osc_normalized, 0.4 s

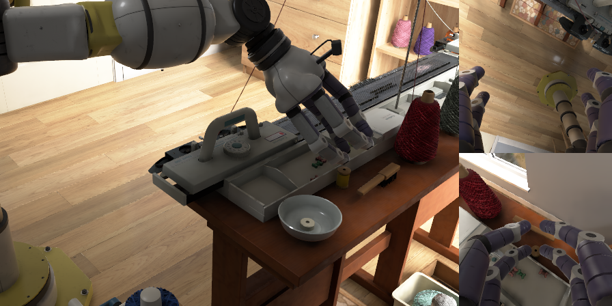R 1003 212 858, 69 20 -69, 28 -96 0, 16, tips 29 -21 234, 29 21 234, -29 20 235, -29 -21 234. L 555 385 1022, 0 0 -100, 11 -99 0, 202, tips 29 117 235, 29 -117 235, -29 -117 235, -29 117 235. Camera 1227 -759 1410, -40 76 -52, 88 48 3

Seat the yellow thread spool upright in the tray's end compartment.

[0.000, -0.001, -0.108, 0.000, 0.000, 0.000, 0.84, 0.000, 0.000, 0.000, 0.000, 0.000, 0.000, 0.000, 0.000, 0.000, 0.000, 0.000, 0.000, 0.000, -0.001, 0.000, 0.000, 0.000, 0.000, -1.00, 0.000, 0.000, 0.000, 0.000, 0.000, 0.000, 0.000, 0.000, 0.000, 0.000, 0.000, 0.000]
